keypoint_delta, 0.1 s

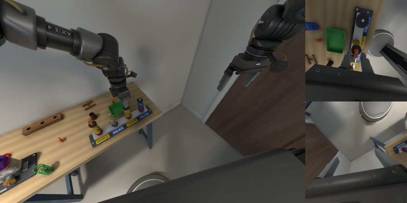R 328 280 335, 0 100 0, -97 0 -23, 110. L -147 423 365, 0 100 0, 56 0 -83, 29. Base. Camera 584, 0 75 66, 100 0 0

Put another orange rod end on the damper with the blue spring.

R500500500 L500493500500500499500500499 B500500500
